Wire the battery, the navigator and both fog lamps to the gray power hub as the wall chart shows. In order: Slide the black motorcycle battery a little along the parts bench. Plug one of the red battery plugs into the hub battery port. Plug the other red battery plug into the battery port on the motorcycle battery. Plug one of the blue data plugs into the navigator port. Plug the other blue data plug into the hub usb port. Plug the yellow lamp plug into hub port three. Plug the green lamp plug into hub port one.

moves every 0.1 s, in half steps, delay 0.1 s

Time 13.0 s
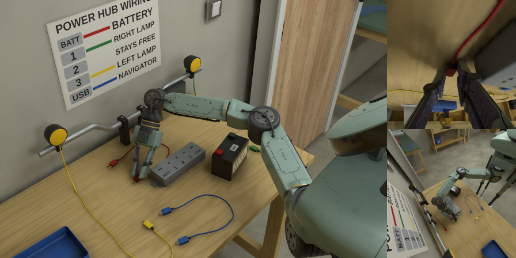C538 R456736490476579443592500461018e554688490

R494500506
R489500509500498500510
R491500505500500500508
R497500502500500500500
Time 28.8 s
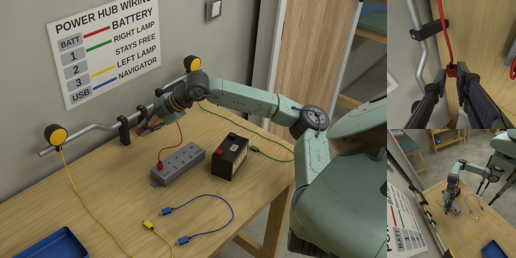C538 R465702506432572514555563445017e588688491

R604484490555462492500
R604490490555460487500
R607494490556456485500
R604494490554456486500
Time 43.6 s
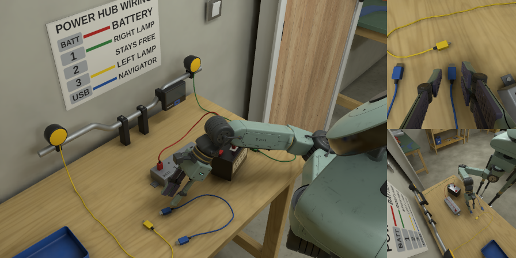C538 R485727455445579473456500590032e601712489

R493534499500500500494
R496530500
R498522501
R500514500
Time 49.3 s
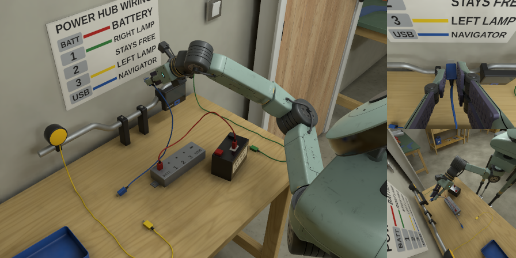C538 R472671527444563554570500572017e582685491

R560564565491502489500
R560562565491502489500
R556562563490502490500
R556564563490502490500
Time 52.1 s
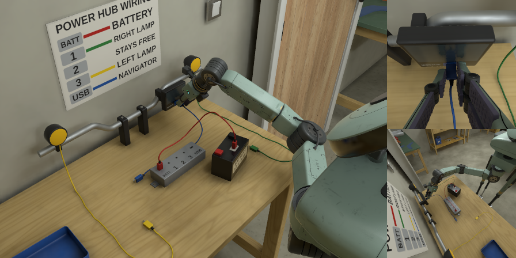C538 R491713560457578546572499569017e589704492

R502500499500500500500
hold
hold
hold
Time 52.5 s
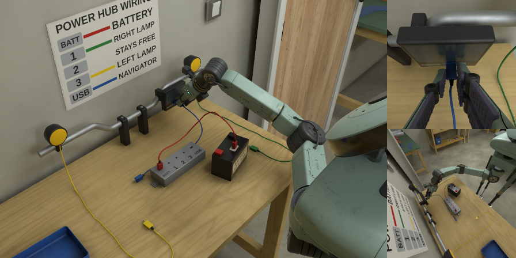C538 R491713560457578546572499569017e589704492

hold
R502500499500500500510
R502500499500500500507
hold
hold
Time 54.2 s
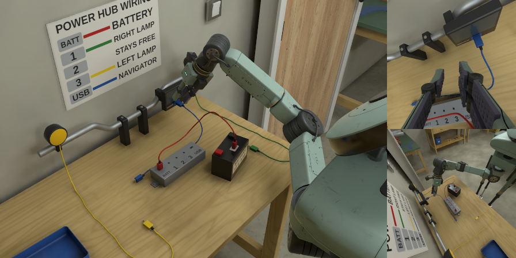C538 R487693535454587518586539534024e580692492

R440504426438540500505e443482500
R440512426439538498500e449484499
R442522425439538493509e449500499
R442532422441534489500
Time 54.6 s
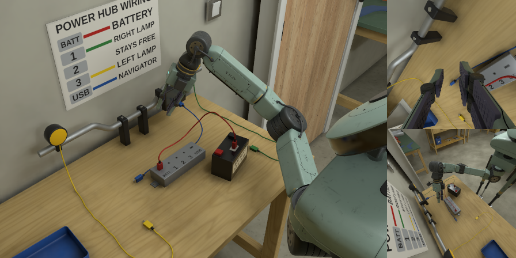C538 R474694519456589489589543487032e568690492

R445540423447530486504
R448542424450528485500
R451540429453526483504
R457536439459522484500
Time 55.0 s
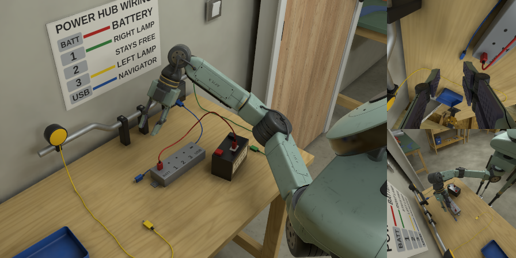C538 R463703502460584464586520453038e558696492

R465528451467516486500
R478520464478512489500
R489512481488506495500
R496504493495502498500
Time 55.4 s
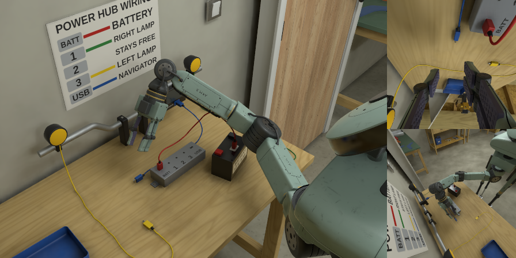C538 R456708492463579451581501441040e553700491

hold
hold
R500500500
Re507490501
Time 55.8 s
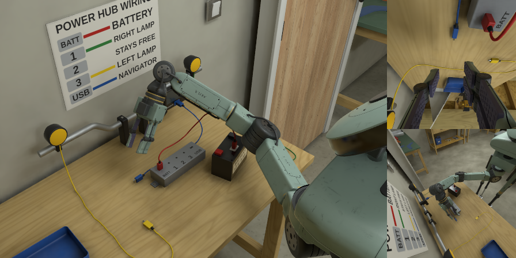C538 R456708492464579450581500441040e553700491

Re519464501
Re525442500
Re523434496
Re521434493
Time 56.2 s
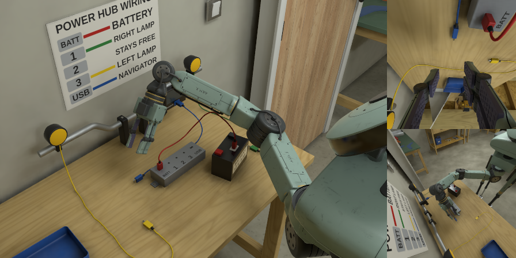C538 R456709492464579450581500441040e557689491

Re515434489
Re513438486
Re508438482
Re503436477
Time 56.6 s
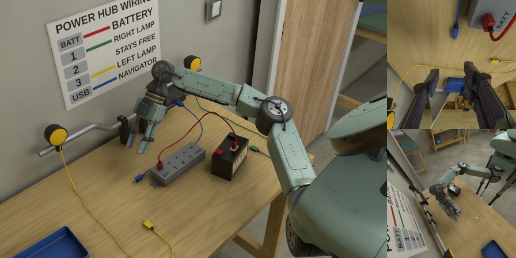C538 R456709492464579450581500441040e560675488

Re498438476
Re494442473
Re492454477
hold
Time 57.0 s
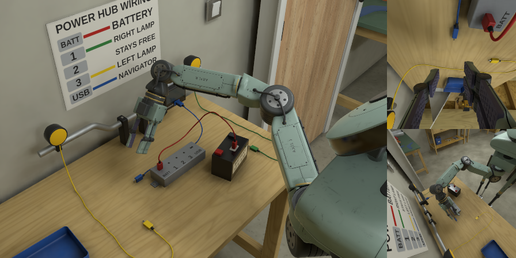C538 R456709492464579450581500441040e559663482

hold
hold
R498516497503502498500
R494536494505502497500e503518510
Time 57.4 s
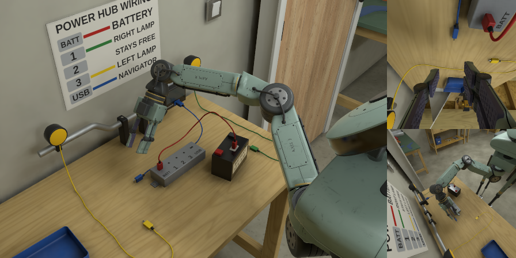C538 R456709492464579450581500441040e559663482

R492558491506502494500e504538519
R489574488508504493500e503546521
R488576486509504492500e499544519
R490568490509504495500
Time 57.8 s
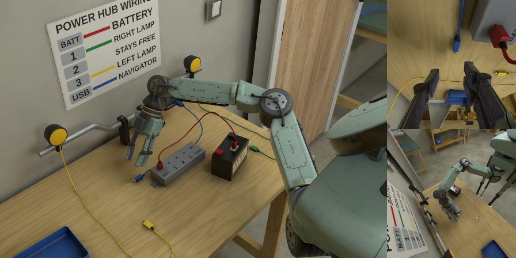C538 R454723489466583455579500439040e559669485

R494554494505502497500
R499542498
R496530505
R491522508
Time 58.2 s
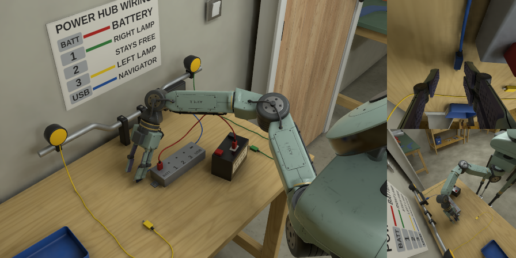C538 R452735489468585458579500438040e558675487

R486512512
R484504516
R486494515
R488488511
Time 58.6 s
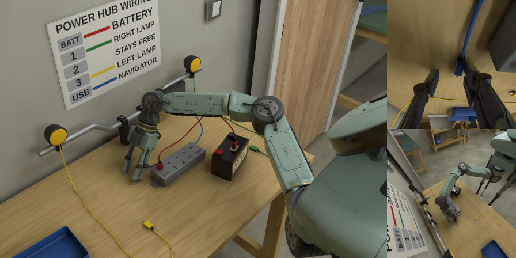C538 R449736491468585458579500438040e555677488

R491482512501502502500
R496478514499504503497
R513472515494508506500
R528468517489514509496
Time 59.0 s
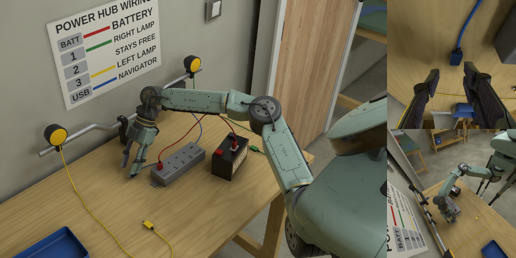C538 R449731494464583458577500436037e555677487

R531472515491512508500
R522482511492508507500
R509492504
R504498503498502501500
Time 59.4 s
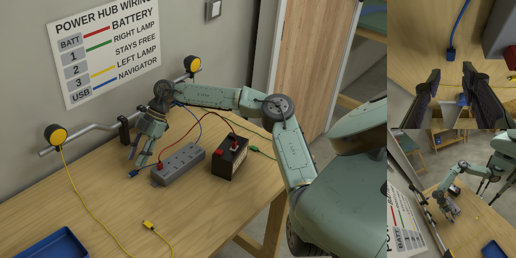C538 R454727497458579456572500431036e562676488

hold
hold
R499512498500504500497
R496524497500508500500
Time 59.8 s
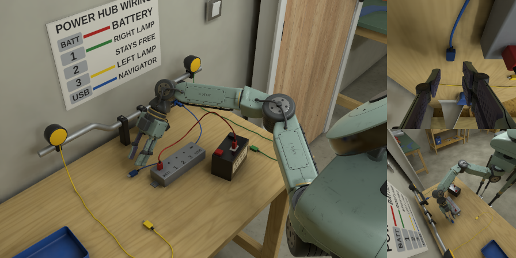C538 R454727497457579456571500430036e563676489

R495532498500508500493
R495534498500508500493
R496530497
R500522500
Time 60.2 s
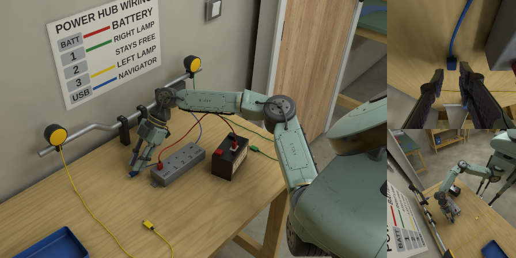C538 R453734496455579459567500426026e565678489

R501516502
R500510500
R500504500
hold
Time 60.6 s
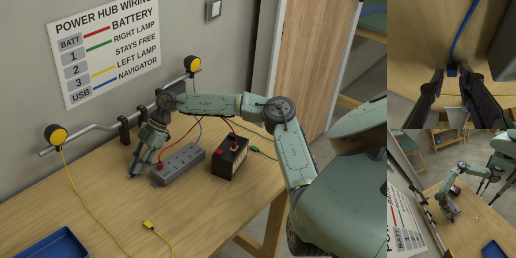C538 R453736496455579459567500426026e565679490

R500502500500500500474
hold
R500502500
hold
hold
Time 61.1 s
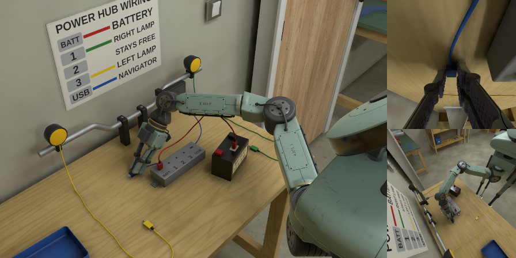C538 R453736496455579459567500426017e565680490

hold
hold
hold
R498486501
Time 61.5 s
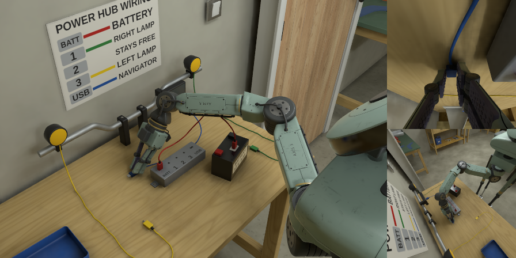C538 R453736496455579459567500426017e565680490

R498466501
R498442501503500501500
R502424503506498503500
R510412506519488510500e519466489
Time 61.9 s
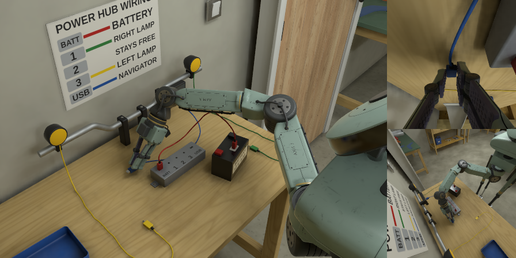C538 R453730496454579459567501426017e565676489

R523410508534478515500e541484495
R533416509547470519500e554502502
R539422512557464520500e562502500
R545432511563462518500e561500498
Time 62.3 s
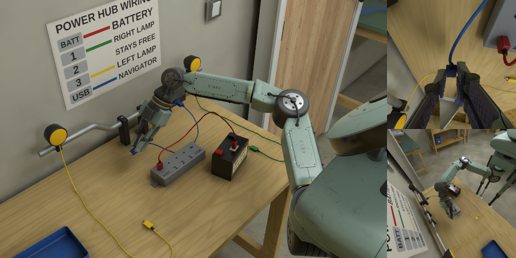C538 R458708499450583475577530444017e576672487

R547442510562462513500e561490491
R552456510562462509500e560500492
R557466512562462504500e564508492
R564476512564462500500e571500483
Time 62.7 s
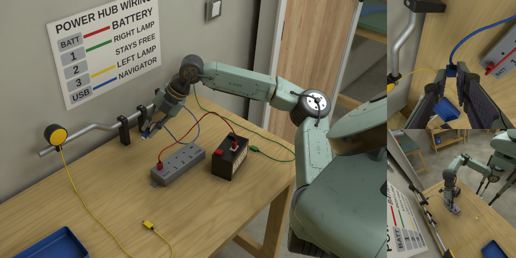C538 R468697501446584498583553483017e586671486

R569486512564464496500e574494477
R573496512564464492500
R575504511561466486500
R579508510564468483500
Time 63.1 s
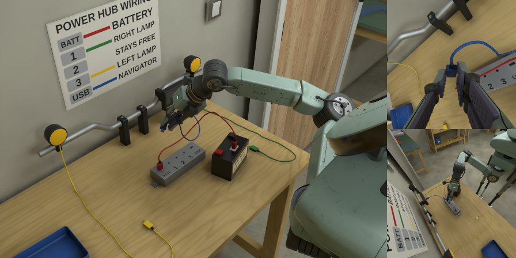C538 R483694504444579524581548533017e604671482

R579512510563468478500
R570526511556474478500
R556542510544480480500
R535556505525488488500
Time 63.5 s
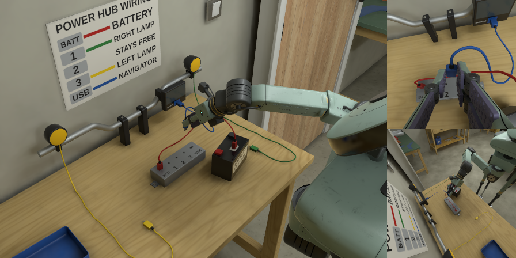C538 R501698506447569549573507568017e624673471

R515560503509496495500
R505564504
R500562504
R495550516500500500500
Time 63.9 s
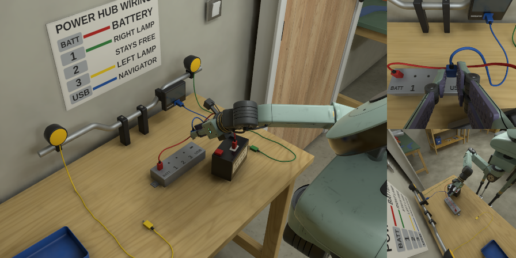C538 R504712507448567552570499571017e626679472

R491540528
R489526529
R491516525
R496506514
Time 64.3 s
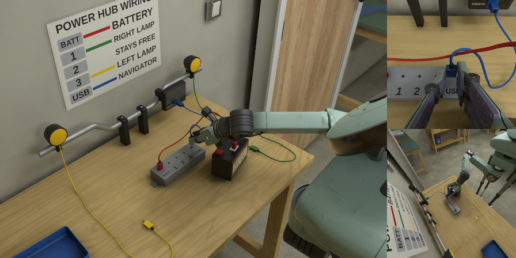C538 R503719512448567552570499571017e625682474

hold
hold
R500500500
R500502500
R502508499
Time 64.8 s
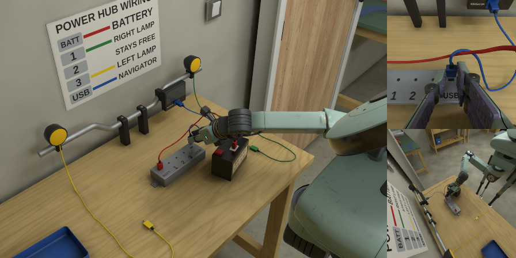C538 R502720514448567552570499571017e624683475

R501514497
R502514499
R502514499
R502514499
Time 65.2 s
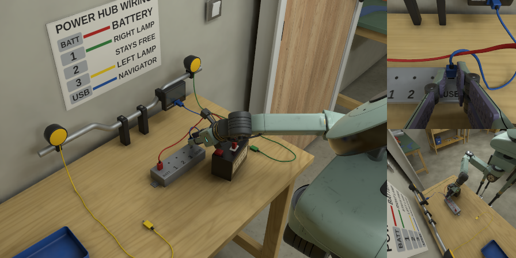C538 R502722514448567552570499571017e625684475

R502514499
R502518499498500497500
R502522499
R502524499494500494500
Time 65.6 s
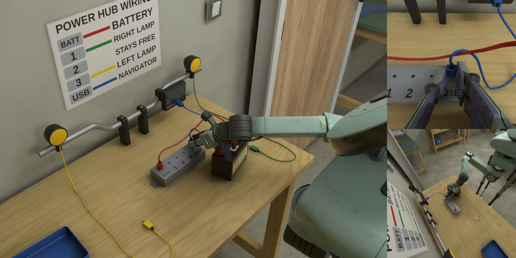C538 R503724514447566553570499571017e625686475

R502528499
hold
hold
hold
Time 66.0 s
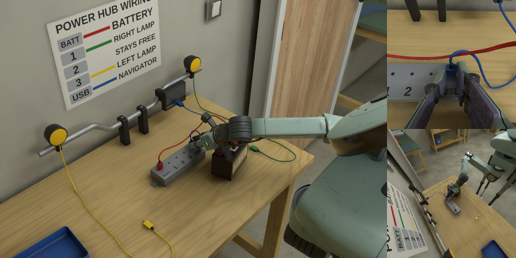C538 R503725513447567553570499571017e625687475

R500514500495500496500
R500508500498500497500
R500502500499500498500
R500498500500500500500
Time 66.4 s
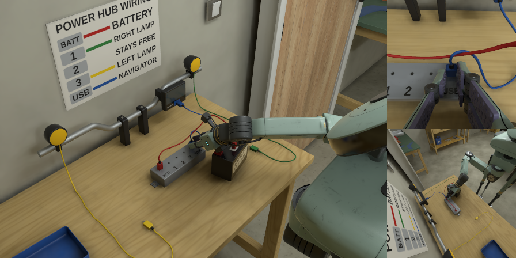C538 R503725513448567553570498571017e625686475

R500496500
hold
hold
R500496500501500502510
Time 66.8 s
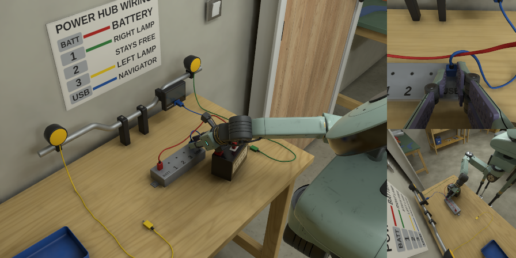C538 R503725513448567552570499571017e625686475

R500496500501500502507
hold
hold
R503494498
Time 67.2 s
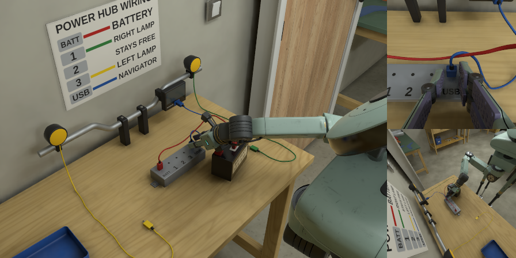C538 R503725513447567553570499571024e625686475

R510482490
R519462480
R527444471e524464468
R526440460505492493500
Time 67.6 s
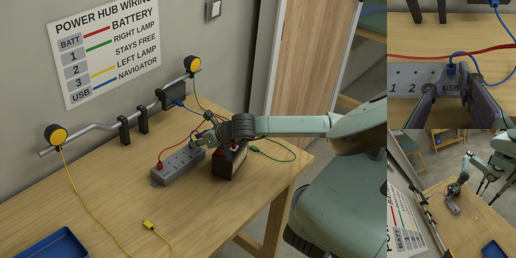C538 R505720511447567553570499571024e627684472

R516442447515478482500
R497460437525464470500
R477484435533452461500e476468507
R465502435536444454500e460484527
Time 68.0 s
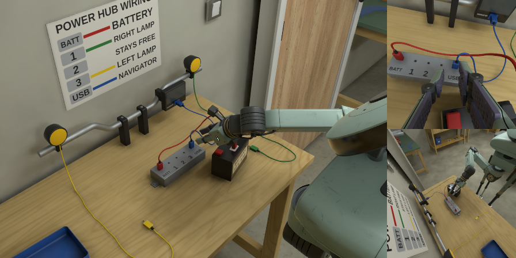C538 R508708498448568552552477582024e629673467

R463508438536442454500e453494535
R462506436539440455500e447496537
R462506436539440455500e439504543
R465506437537440456500e437494535
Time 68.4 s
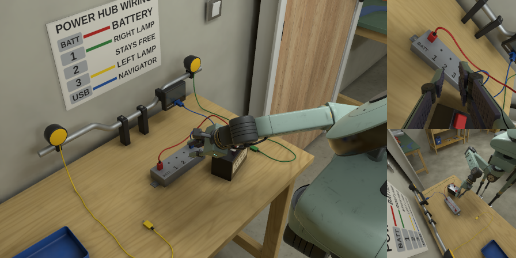C538 R500709484449570550501442582024e617672475

R465506437536440457500e431496536
R464506436537438456500e424498536
R462508436536438457500e416500534
R462506436537438459503e408506533
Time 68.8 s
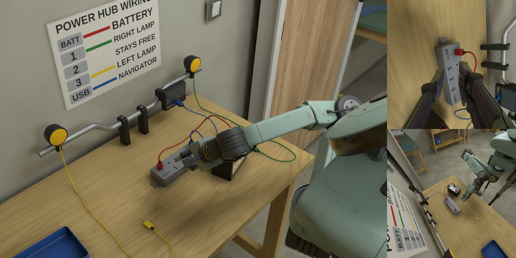C538 R492711470451573547447432550024e600671483

R463506438535440460500e413496524
R464506436537438459503e407496518
R464506436537436459500e406494512
R464506436535436460500e404500508
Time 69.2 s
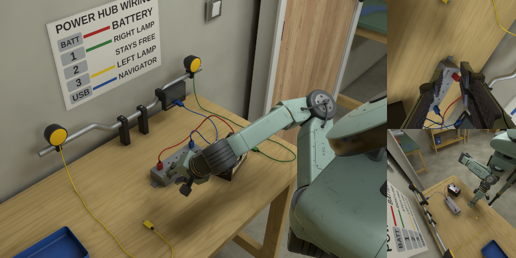C538 R485712458452575545418443506028e585671486

R463506438536436462500e407498502
R463508438534436463504e414484491
R463512438534436463500e414486486
R468528447530442467500e417512491
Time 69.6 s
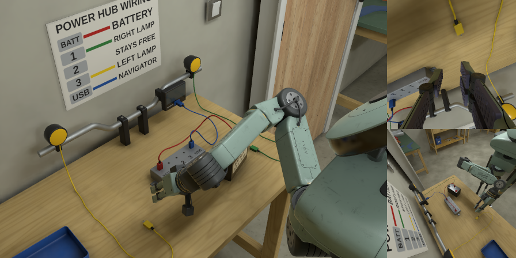C538 R476714442453577543418480447032e560668485

R475554464521460477500e436526500
R484558484511478487500
R493546495
R498528501
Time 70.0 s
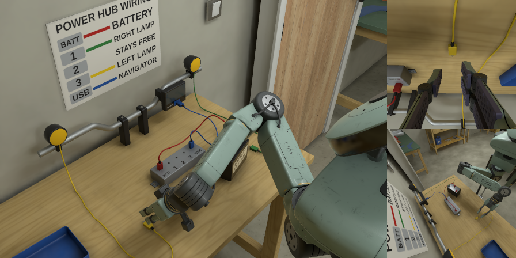C538 R471723435454579542433501426032e550672484

hold
hold
hold
R497510502
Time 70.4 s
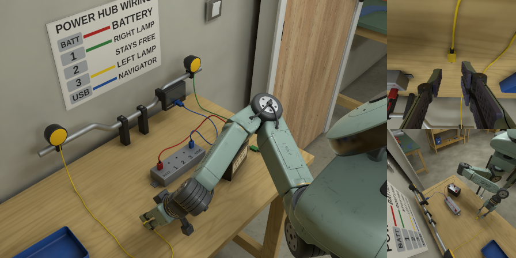C538 R471727435454579541434500425032e550673485

R494524506500500500497
R491532508
R491534508500500500495
R496528505
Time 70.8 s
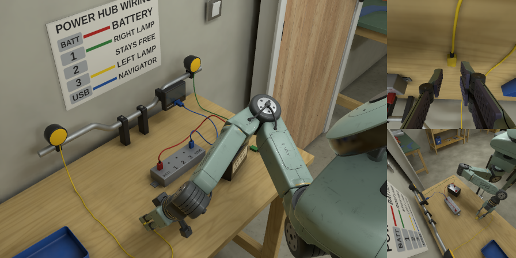C538 R470732437454579541434501425028e549676485

R499520503
R500514500
R500510500
R500506500
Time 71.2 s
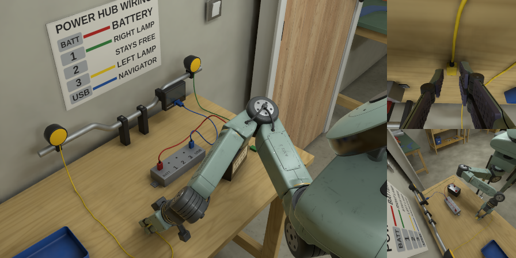C538 R469736437454579541434501425026e548677486

hold
hold
R500502500500500500474
hold
hold
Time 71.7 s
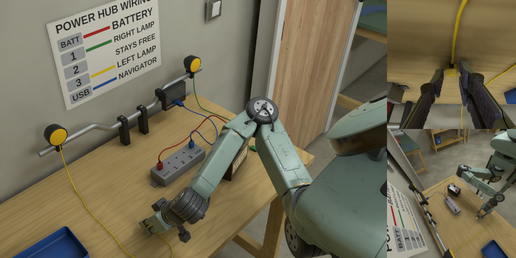C538 R469736437454579541434500425024e548677486

hold
hold
R501502502
hold
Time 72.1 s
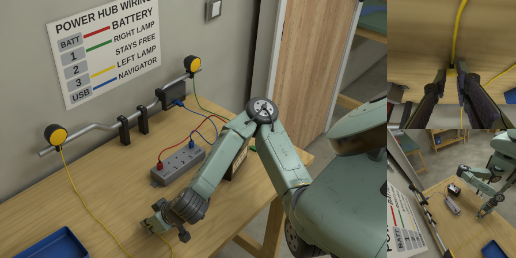C538 R469736437454579541434500425017e548677486

hold
hold
hold
R499486503
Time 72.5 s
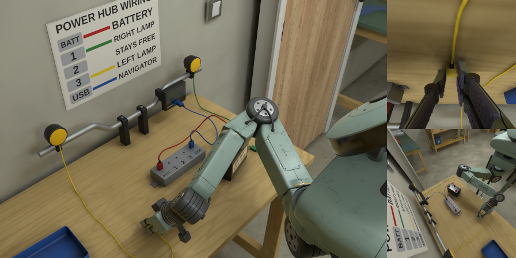C538 R469736437454579541434500425017e548677486

R497464504500502500500
R498436505496510505500
R500424512488520511500e521486500
R507436521478540522500e527502508
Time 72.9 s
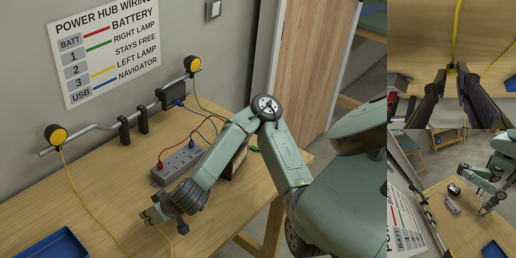C538 R469724439454579541428494431017e552673485

R513460527468558532500
R514474529463566537500
R517478530463568537500
R517480530462568535500
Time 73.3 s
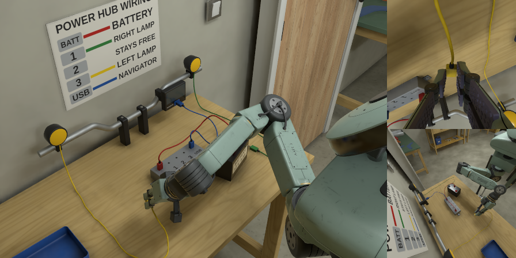C538 R472717445454578542411460476017e558677488

R517480530461568536500
R517480530462566538500e539496501
R516482528463566537500e539490501
R516480528463566537500
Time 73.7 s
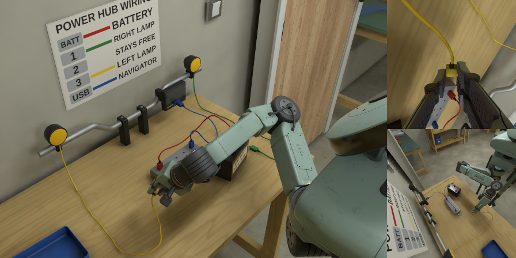C538 R476712451453578542429439534017e567678489

R515482531463564537500
R517482534463566537500e545500502
R520482535463566537500e552490498
R523482540463566539500e548510500
